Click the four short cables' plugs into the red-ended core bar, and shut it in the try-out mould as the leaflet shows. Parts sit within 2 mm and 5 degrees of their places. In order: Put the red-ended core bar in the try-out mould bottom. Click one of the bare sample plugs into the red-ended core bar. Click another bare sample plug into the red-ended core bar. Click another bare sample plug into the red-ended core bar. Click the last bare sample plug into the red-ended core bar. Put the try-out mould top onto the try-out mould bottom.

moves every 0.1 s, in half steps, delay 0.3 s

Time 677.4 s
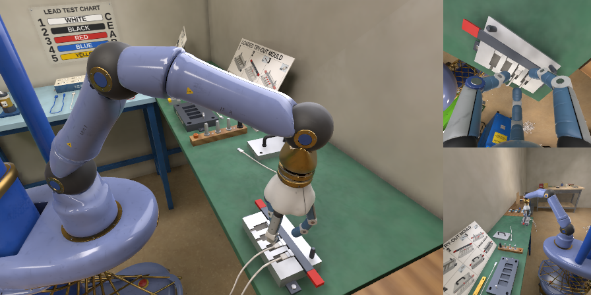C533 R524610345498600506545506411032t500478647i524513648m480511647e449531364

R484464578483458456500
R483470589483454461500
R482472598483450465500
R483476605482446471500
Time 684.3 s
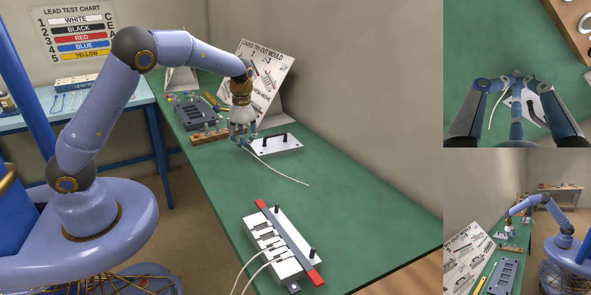C533 R510620445502600501580497560002t500488645i503504645m490504645e449532394

R496386466519518469500
R496390450520530472500
R497400432521540475500
R497412418523548479500t500511494i487490489m514493491
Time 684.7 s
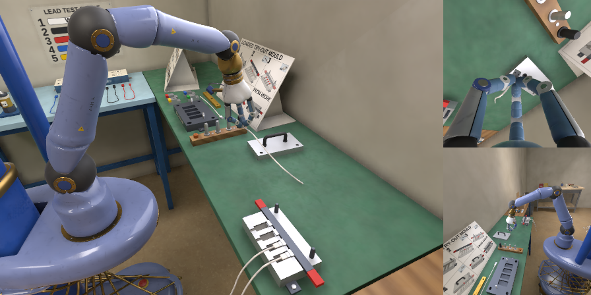C533 R510600441520597511581477553002t500488645i503504645m490504645e436523388

R499418408526554482500t500512494i485489488m516492490
R500424402527556485500t500514492i483488486m518491488
R502436398527558488500
R504450395525558491500
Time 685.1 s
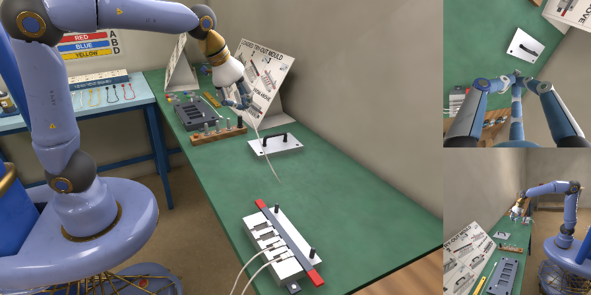C533 R510579426542589517587455520002t500488645i502504645m490504645e412516382

R508468390524560497500
R512484388522562501500
R514496384521562503500
R509504384520558504500
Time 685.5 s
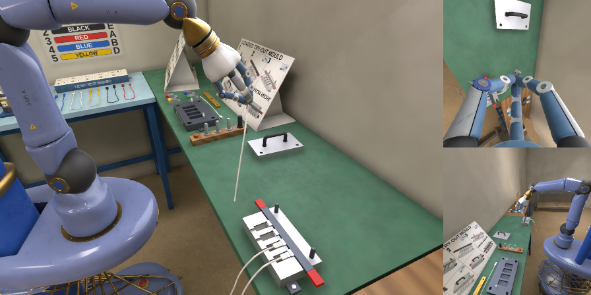C533 R511566403556582513581449472002t500488645i502504645m490504645e396515381

R505512379518556508500
R501518379515552510500
R497528382512548516500
R493536389510544519500
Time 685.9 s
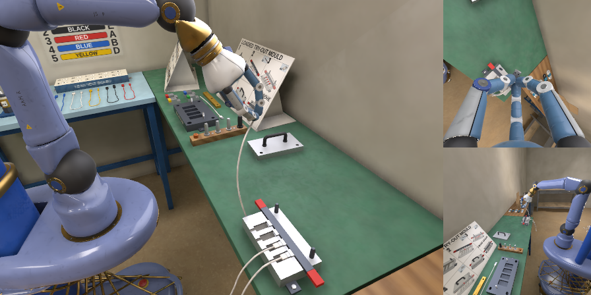C533 R513565378557582501560460431002t500488645i502504645m490504645e396515381

R494550403509536525500
R499564428507526529500
R506584456508518532500
R511600481510508535500t500509495i489491491m512495493
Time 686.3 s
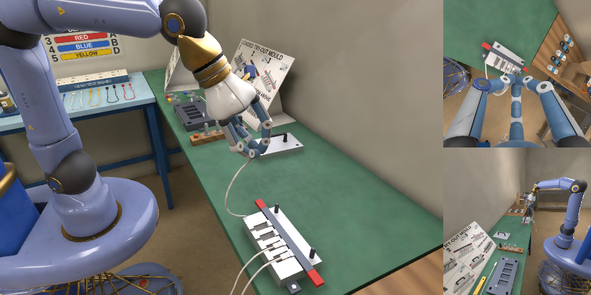C533 R512572352544589492537474411002t500488645i502504645m490504645e404515378

R514608496511502538500
R517610503510500535500
R516602504509500530500
R516588504508500523500
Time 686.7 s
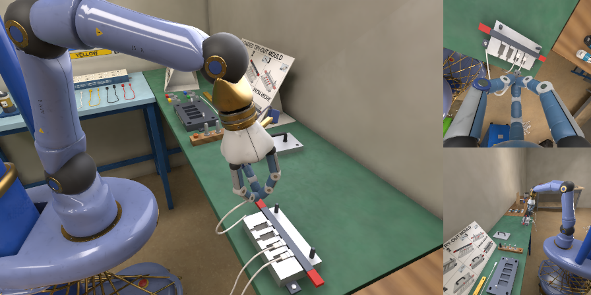C533 R513595344516599496532491406002t500488645i502504645m490504645e426519370

R515570506506500515500e556532478
R515552506e537522484
R513534505499500502500
R509522505500500500500
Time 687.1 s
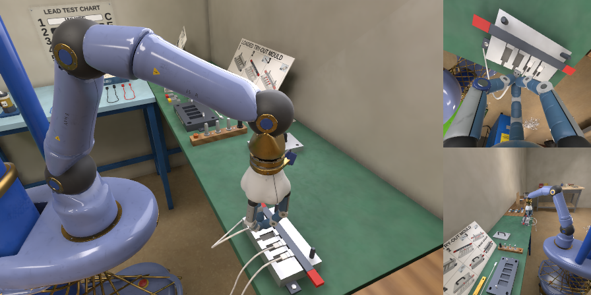C533 R516613345498600502533502406002t500488645i502504645m490504645e440525365

R505512503
hold
hold
hold
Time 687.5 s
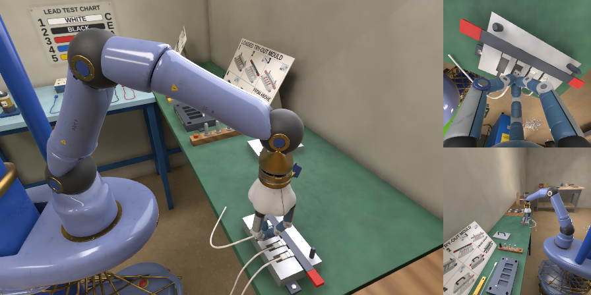C533 R518620346496600502533503406002t500488645i502504645m490504645e446529363

hold
hold
hold
hold
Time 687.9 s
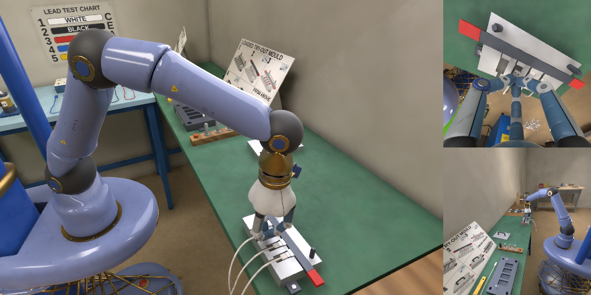C533 R518620347496600502533503406002t500488645i502504645m490504645e446529363

hold
hold
hold
hold
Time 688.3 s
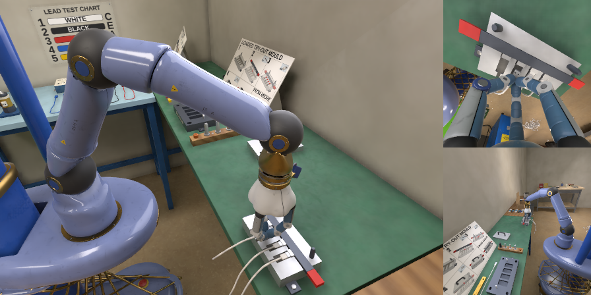C533 R518620347496600502533503406002t500488645i502504645m490504645e446529363

R500504500501498503500
R503508499502496505500
R507512499502492508500
R507512499504492509500
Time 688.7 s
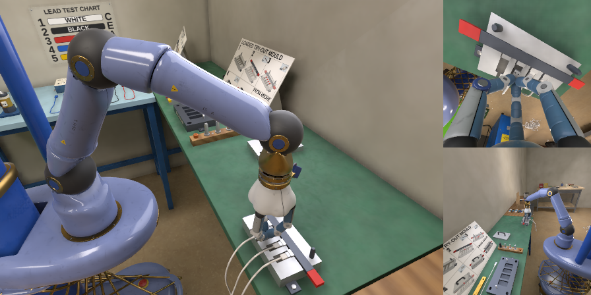C533 R518620347496600502533504406002t500488645i502504645m490504645e447529363

R504510500
R502506501501498503500
hold
hold
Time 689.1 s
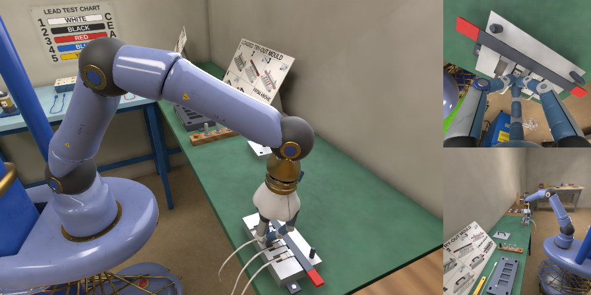C533 R519622346490599504537507407002t500488645i502504645m490504645e450532362

hold
hold
hold
hold
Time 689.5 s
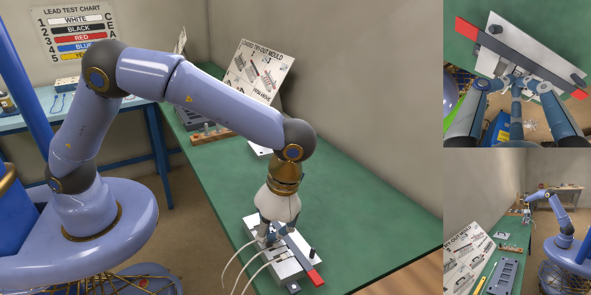C533 R519623347489599504538508408002t500488645i502504645m490504645e451533362

hold
R502500501
R503498502
R506498501
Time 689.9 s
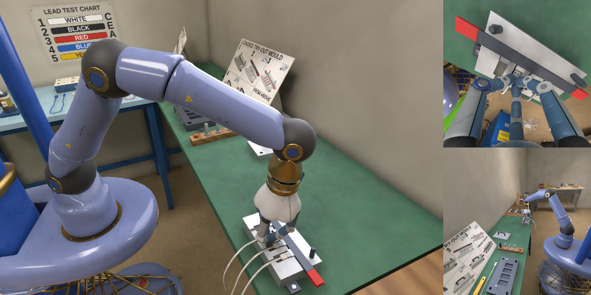C533 R519623347490599504538508408002t500488645i502504645m490504645e451533362

R506500501
R507500504
R507500504
R510500503t500511494i487490489m514494491
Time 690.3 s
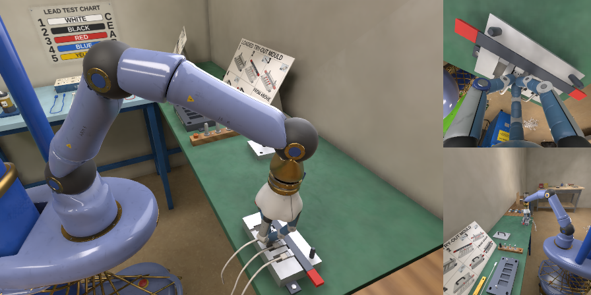C533 R520623347489599504538508408002t500488645i502504645m490504645e452534362

R511500504t500513493i485489488m516493490
R511500504t500514492i483488486m518492488
R510500506
hold
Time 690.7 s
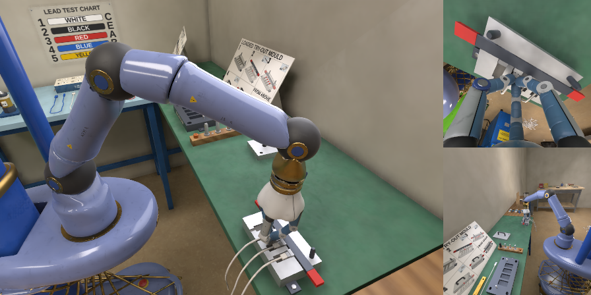C533 R521623347489599504538508408002t500487645i502503645m490503645e453534362

hold
hold
R503500502
R500500500
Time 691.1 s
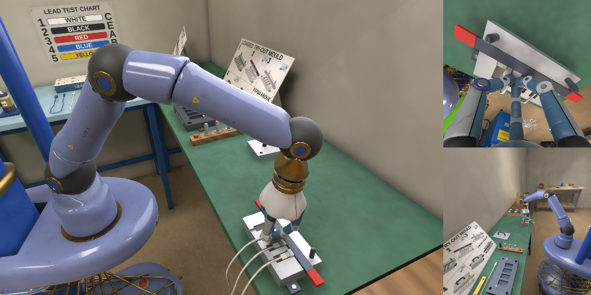C533 R522623348489599504538508408002t500488645i502503645m490503645e454535362

R498500499
R496500500
Rt500509495i489492491m512495493
hold
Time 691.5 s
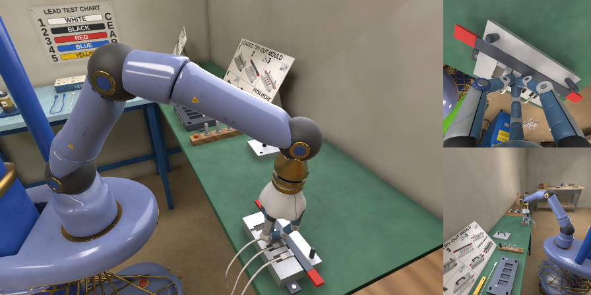C533 R522623348489599504538508408002t500488645i502503645m490503645e453534362

Rt500510495i488491491m513495492
Ri489492491m512495493
Rt500509495i489492492
Rt500505497i495495495m507498496
Rt500497500i507502500m498503500
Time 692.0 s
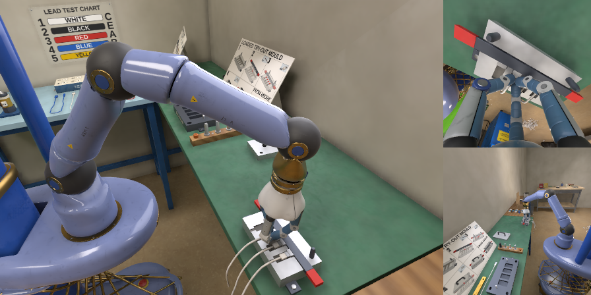C533 R521623348490599504538508408002t500488645i502504645m490503645e453534362

Rt500492502i515507502m492507502
Rt500491502i516507502m491507502
Ri514507502m493505502
Ri510505502
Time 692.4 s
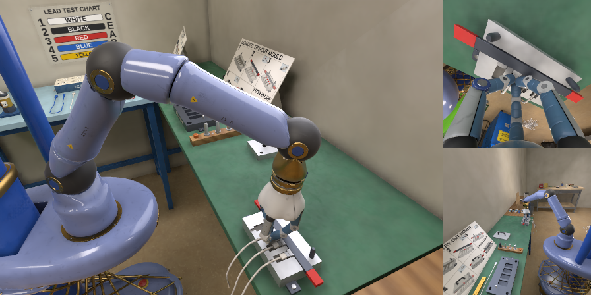C533 R521623348490599504537508408003t500487645i503504644m490504644e453534362

R503500499i510505503
Ri511506504m498501501
R503496499i512506504
R503490499i513507504m497502501
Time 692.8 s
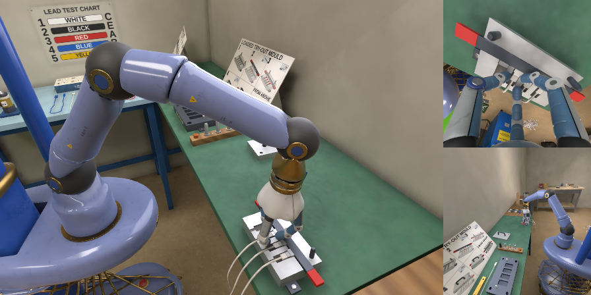C533 R521623347489599504537508408022t500478647i513508644m483510646e453534362

R503484499i514507504m499501500
R504478500i514507504
R501468503499496497500i506504503
R498458508500492496500i496498499
R493454521501482489500i492496498
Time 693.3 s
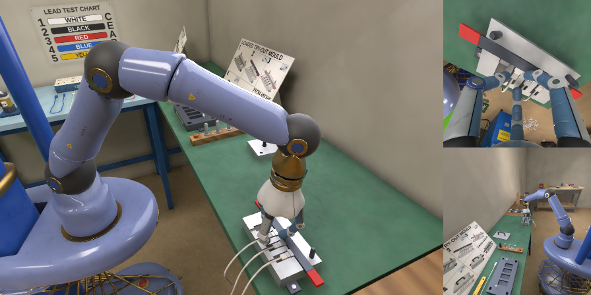C533 R521621347489599504538508408030t500478647i523512647m481511647e452534362

R489458533500470484500
R482462545498458478500
R479470555497448473500
R479474559494442469500
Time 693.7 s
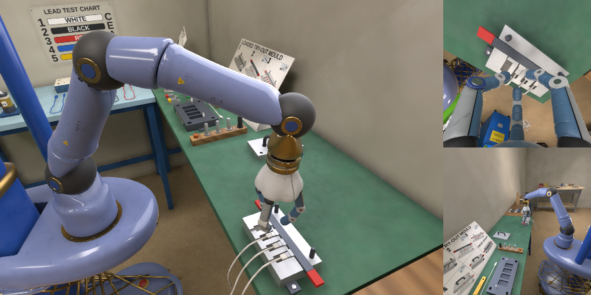C533 R520611352497600503550504414029t500478647i520511647m481511647e445528365

R478474561490442469500
R478474561487442470500
R477474563485444473500
R477478563485442478500
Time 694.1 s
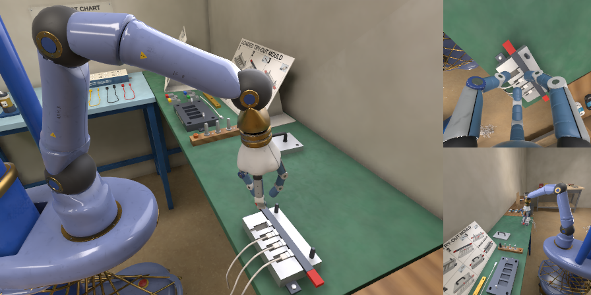C533 R517606362516599501577489438028t500478647i519511647m481511647e432521369

R478482565483440481500
R478486565484440484500
R478488568485438490500
R478490568484438491500
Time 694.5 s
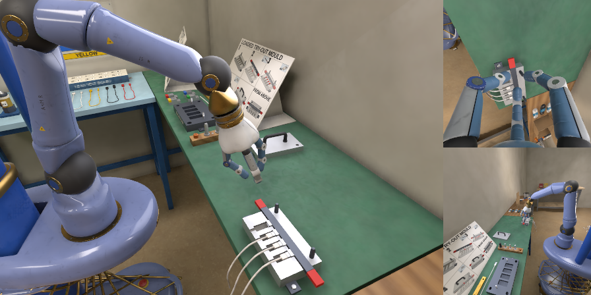C533 R511600378536593502592465484028t500478647i519511647m481511647e412515377

R478492568483438490500
R477492570483436490500
R476492572483436490500
R477492570482438488500
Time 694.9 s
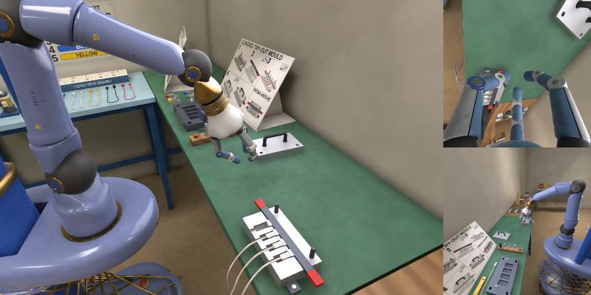C533 R507598393542590508585458532028t500478647i519511647m481511647e404515381

R477492570481438485500
R477490570481438485500
R478492568481442485500
R480492560481448485500
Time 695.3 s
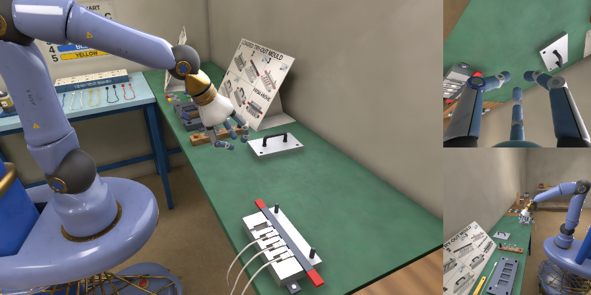C533 R502596407544588515560458568028t500478647i519511647m481511647e400515382

R483492552483454486500
R488496539490466490500
R492498523494480494500
R497498510497492496500
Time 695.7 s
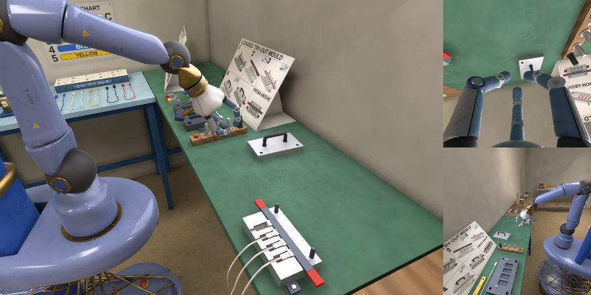C533 R498595421547586521521466592028t500478647i519511647m481511647e396515382

hold
hold
hold
B503501500
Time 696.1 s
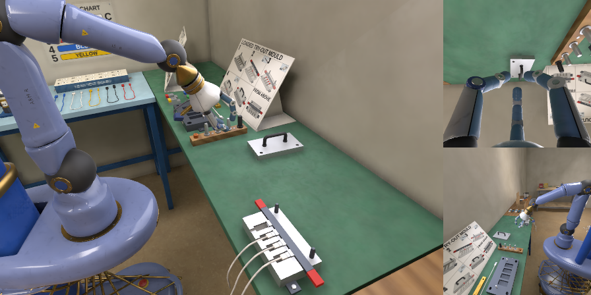C533 R496594425548585524507469595028t500478647i519511647m481511647e395515381

B512503500
B523507500
B531509500
B533510500
B531509500
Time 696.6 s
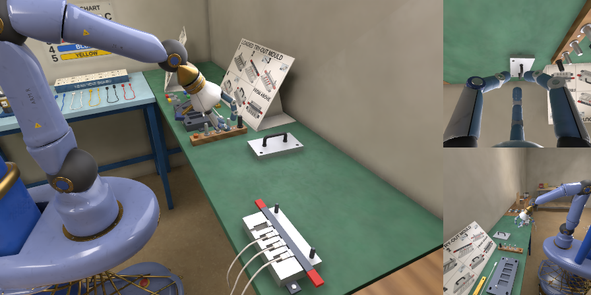C533 R498594426548584524507469595028t500478647i519511647m481511647e397515382

B524507500
B513504500
hold
hold
